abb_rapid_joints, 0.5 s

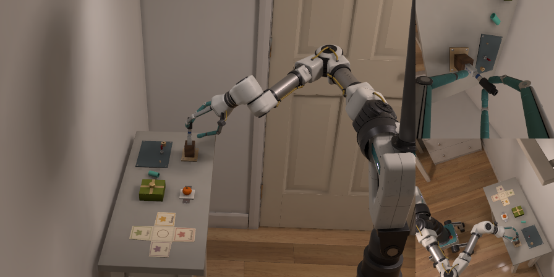R joints 117 80 -119 129 41 -70 85, 637 -448 139, 68 -28 -68, 61 -30 73, 41, tips 0 -47 200, 14 8 200, -15 9 200. Torso joints 287. Base. Camera 502 1375 1301, 3 -83 -56, -100 -4 0
MoveAbsJ [116.9,79.9,-119.2,128.7,40.6,-70.0,85.2], vmax, fine, tool0;
g_MoveTo 40.6;
Set_thumb [0.0,-47.1,199.9];
Set_index [14.2,7.6,200.3];
Set_middle [-14.6,8.6,200.4];
Set_torso [287.0];
Set_base [0.0,0.0,0.0];

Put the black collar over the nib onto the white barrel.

MoveAbsJ [115.6,80.2,-119.7,128.7,38.6,-69.0,86.3], vmax, fine, tool0;
g_MoveTo 25.6;
Set_thumb [0.0,-46.5,199.9];
Set_index [7.4,6.8,198.4];
Set_middle [-7.3,7.5,198.3];
Set_base [0.0,-0.1,0.0];
